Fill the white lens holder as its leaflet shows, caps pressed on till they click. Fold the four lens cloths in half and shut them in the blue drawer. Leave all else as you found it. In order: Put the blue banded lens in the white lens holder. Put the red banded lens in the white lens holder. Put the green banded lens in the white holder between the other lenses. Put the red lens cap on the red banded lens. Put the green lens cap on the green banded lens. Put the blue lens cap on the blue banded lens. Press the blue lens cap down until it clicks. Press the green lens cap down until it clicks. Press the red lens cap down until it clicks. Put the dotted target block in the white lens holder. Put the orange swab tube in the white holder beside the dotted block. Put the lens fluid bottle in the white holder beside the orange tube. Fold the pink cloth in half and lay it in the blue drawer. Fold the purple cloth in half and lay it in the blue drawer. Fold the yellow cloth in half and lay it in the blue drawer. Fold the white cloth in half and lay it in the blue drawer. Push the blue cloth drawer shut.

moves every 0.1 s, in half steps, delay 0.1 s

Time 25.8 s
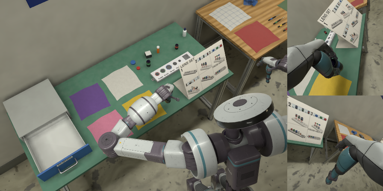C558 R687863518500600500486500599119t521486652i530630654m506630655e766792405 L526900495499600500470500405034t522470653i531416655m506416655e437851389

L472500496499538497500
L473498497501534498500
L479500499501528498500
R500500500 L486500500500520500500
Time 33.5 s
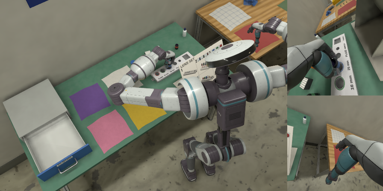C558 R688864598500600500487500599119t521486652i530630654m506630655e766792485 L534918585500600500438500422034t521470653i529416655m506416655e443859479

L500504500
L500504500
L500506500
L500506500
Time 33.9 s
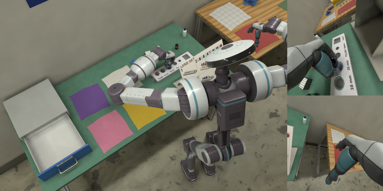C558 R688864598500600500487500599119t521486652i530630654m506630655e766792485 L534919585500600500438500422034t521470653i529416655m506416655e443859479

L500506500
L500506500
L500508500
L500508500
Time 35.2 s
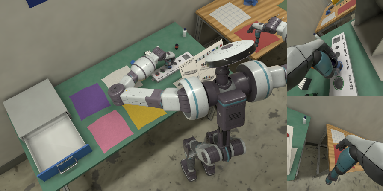C558 R688864598500600500487500599119t521486652i530630654m506630655e766792485 L534920585500600500438500422034t521470653i529416655m506416655e444860479

Lt500500499i500499500m500499500
Lt500501500i500499500
Li500499500m500499499
Lt500501501i500498500m500498500
Lt500505500i500494500m500494500
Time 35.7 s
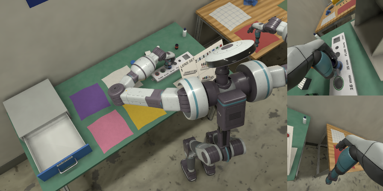C558 R688864598500600500487500599119t521486652i530630654m506630655e766792485 L534920585500600500438500422038t521473653i529414655m506415655e444860479

Lt500509500i500490500m500490500
Lm500491500
Lt500504500
hold
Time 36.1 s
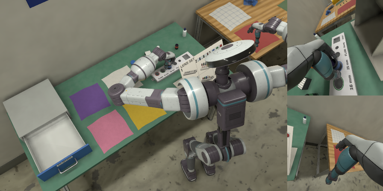C558 R688864598500600500487500599119t521486652i530630654m506630655e766792485 L534920585500600500438500422056t521481653i529404655m506405655e444860479

Lt501499500
L500494500
L501486498
L500468500499500502500
L500452500i501500499
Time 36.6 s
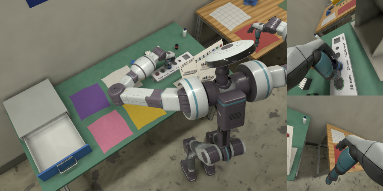C558 R688864598500600500487500599119t521486652i530630654m506630655e766792485 L534918585500600500438500422056t522480653i529404655m506404655e444860479

L505440515
L510440532
L517450556
L520470569
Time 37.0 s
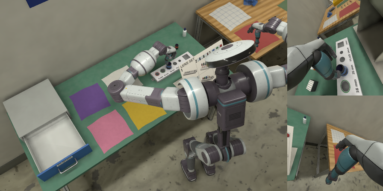C558 R688863598500600500487500599119t521486652i530630654m506630655e766792485 L535906589499600500438500422056t522480653i530404654m506404655e444856483

L525486577e534498569
L526494578
L526498578
L529500578
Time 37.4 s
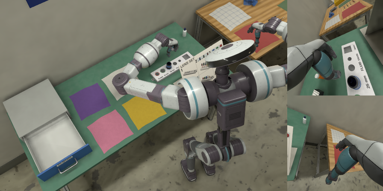C558 R688864598500600500487500599119t521486652i530630654m506630655e766792485 L540903605500600499438499422056t522480653i530404654m506404655e451856497

L530498580
L531500581
L531502579e550496563
L531500579
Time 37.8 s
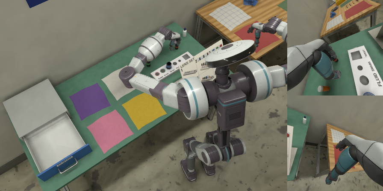C558 R688864598500600500487500599119t521486652i530630654m506630655e766792485 L547904622500600499438499422056t522480653i530404654m506404655e461857511

L527504569
L525514558
L518518542
L512518526
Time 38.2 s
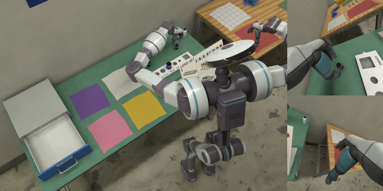C558 R688864598500600500487500599119t521486652i530630654m506630655e766792485 L552905636500600499438499422056t522480653i530404654m506404655e472857522

L506512513
hold
hold
hold
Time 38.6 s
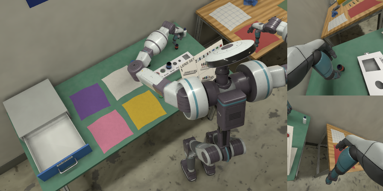C558 R688864598500600500487500599119t521486652i530630654m506630655e766792485 L553907638499600499438499422056t522480653i530404654m506404655e475858525

L499502502
L500512504
L500522507
L502538508501500498500
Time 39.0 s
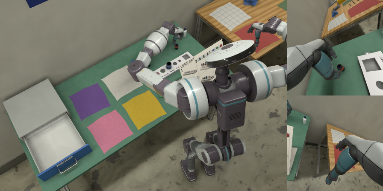C558 R688863598500600500487500599119t521486652i530630654m506630655e766792485 L553909639499600500438499422056t522480653i530404654m506404655e475858525

L501548510
L500556507e510520499
L501554503
L500544500
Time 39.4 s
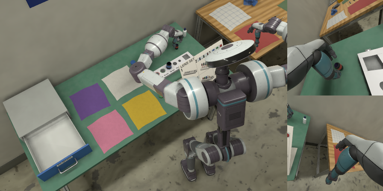C558 R688864598500600500487500599119t521486652i530630654m506630655e766792485 L553919640500600500438500422056t522480653i530404654m506404655e478862524

L500532500
L500516500
hold
hold
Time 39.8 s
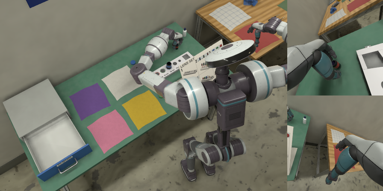C558 R688863598500600500487500599119t521486652i530630654m506630655e766792485 L554925640500600500438500422056t522480653i530404654m506404655e479865524

hold
Lt500498500i500501500m500503499
Lt500495500i500504500m500506499
hold
Lt500496500i500504500m500505500
Lt500497500i500504500m500504500
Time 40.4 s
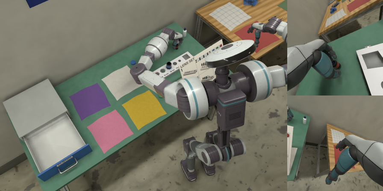C558 R688864598500600500487500599119t521486652i530630654m506630655e766792485 L554924640500600500438500422049t522477653i530407654m506409654e479865524

Lt500497500i500504500m500504500
Lt499497500i500504500m500504500
Lt499496500i500504500m500504500
Lt500496500i500504500m500504500
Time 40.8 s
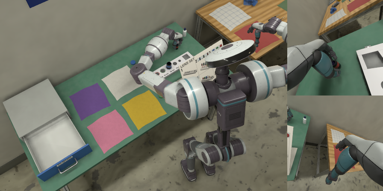C558 R688864598500600500487500599119t521486652i530630654m506630655e766792485 L554924640500600500438500422041t522473653i530411654m506414654e479865524

Lt500496500i500504500m500504500
Lt500496500i500504500m500504500
Lt500496500i500504500m500504500
Lt500496500i500504500m500504500
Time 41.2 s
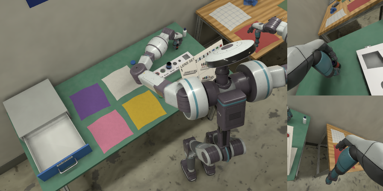C558 R688864598500600500487500599119t521486652i530630654m506630655e766792485 L554924640500600500438500422031t521469653i530416654m506418654e479865524

Lt500496500i500504500m500504500
Lt500496500i500504500m500504500
Lt499500500i500499500m500499500
Lt500493498i500503499m500501499
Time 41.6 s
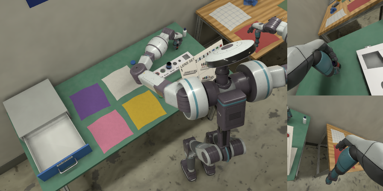C558 R688864598500600500487500599119t521486652i530630654m506630655e766792485 L554924640500600500438500422024t522466653i530420654m506422655e479865524

Lt501486496i499507498m500504498
Lt502482495i499511497m500507498
Lt501487496i499509497m501506498
Lt501489498i500508498
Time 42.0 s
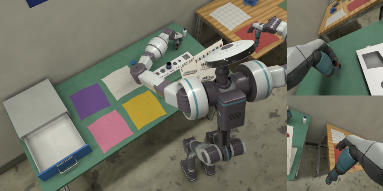C558 R688864598500600500487500599119t521486652i530630654m506630655e766792485 L554925640500600500438500422022t522463653i530420654m505422654e479865524

hold
hold
L500490500
L500478500
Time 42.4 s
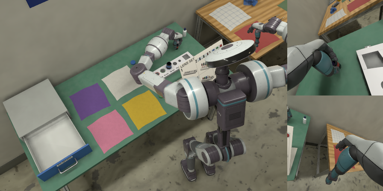C558 R688864598500600500487500599119t521486652i530630654m506630655e766792485 L554924640500600500438500422022t522464653i530421654m506422654e479865524

L499458497
L495444492
L492438483
L484440473t501488496m500505498e467468489
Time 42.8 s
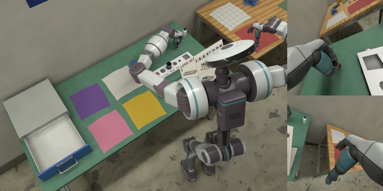C558 R688864598500600500487500599119t521486652i530630654m506630655e766792485 L553917640500600500438500422022t522464653i530421654m506422654e477862524

L473444457t501486496i500509498m500506498
L462448440t501484495i499510497
L455460429t501483495i499511496
L452470427
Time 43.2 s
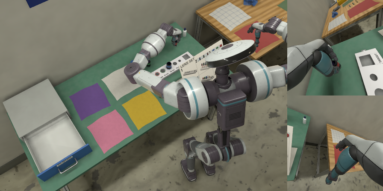C558 R688864598500600500487500599119t521486652i530630654m506630655e766792485 L548905631500600501438501422021t522463653i530421654m506422654e468857518

L453484428i500511497
L454496431
L453502432
L450502433e452486434
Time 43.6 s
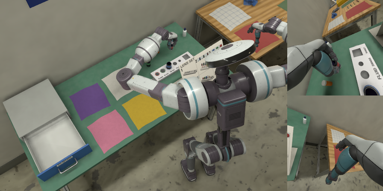C558 R688864598500600500486500599119t521486652i530630654m506630655e766792485 L539901616500600501438501422021t522463653i530421654m506422654e456856505

L448502429
L448502429
L449504427
L451502428
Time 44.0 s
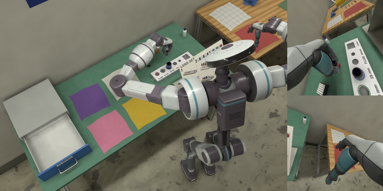C558 R688864598500600500486500599119t521486652i530630654m506630655e766792485 L528901602500600501438501422021t522463653i530421654m506422654e446853490

L452504430497500501500
L454504431
L458508431
L463512432
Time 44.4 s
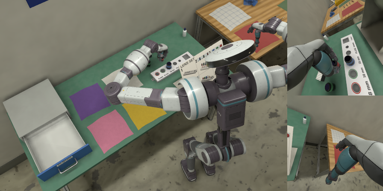C558 R688864598500600500487500599119t521486652i530630654m506630655e766792485 L518902587500600501438500422021t522463653i530421654m506422654e438850473

L468526430e477478428
L473540433
L482552451t501484496m500507497
L489552472
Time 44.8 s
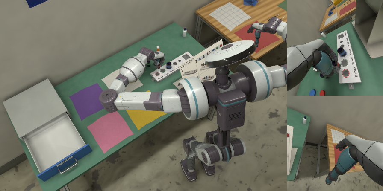C558 R688864598500600500486500599119t521486652i530630654m506630655e766792485 L512907573500600500438500422021t522463653i530421654m506422654e433846458

L496542488
L499528497
L500514500
L500504500
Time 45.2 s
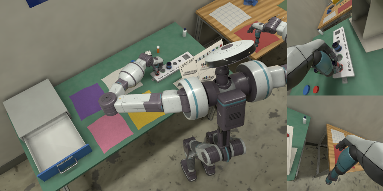C558 R688864598500600500487500599119t521486652i530630654m506630655e766792485 L510915569500600500438500422021t522463653i530422654m505423654e433848454

hold
hold
L500500500
L498502499
L498504499
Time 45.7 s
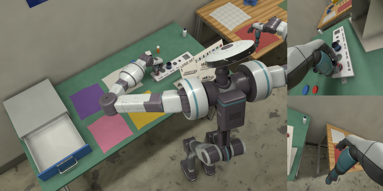C558 R688863598500600500487500599119t521486652i530630654m506630655e766792485 L510916569500600500438500422021t522463653i530422654m505423654e433848454

L498504499
L498504499
L498506499
L500506500
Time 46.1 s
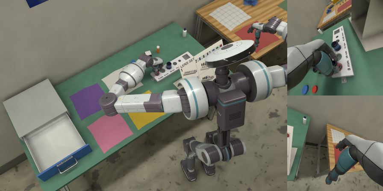C558 R688864598500600500487500599119t521486652i530630654m506630655e766792485 L510917568500600500438500422021t522463653i530422654m505423654e433848454

L500506500
L500504500
L500506500
L500506500
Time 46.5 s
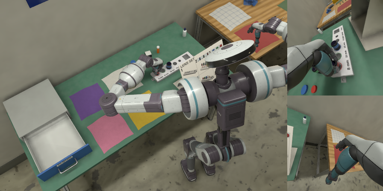C558 R688864598500600500487500599119t521486652i530630654m506630655e766792485 L510918568500600500438500422021t522463653i530422654m505423654e433849454

L500506500
L500506500
L500506500
L500506500
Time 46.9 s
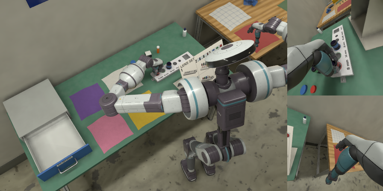C558 R688864598500600500487500599119t521486652i530630654m506630655e766792485 L510919568500600500438500422021t522463653i530422654m505423654e434849454

L500504500
L501506498
L500506500
L500506500
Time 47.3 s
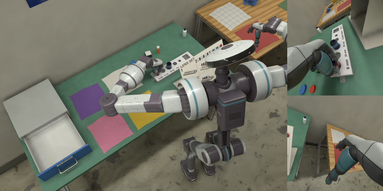C558 R688864598500600500487500599119t521486652i530630654m506630655e766792485 L510921568500600500438500422021t522463653i530422654m505423654e434850454

L500506500
L500506500
L500506500
L500506500
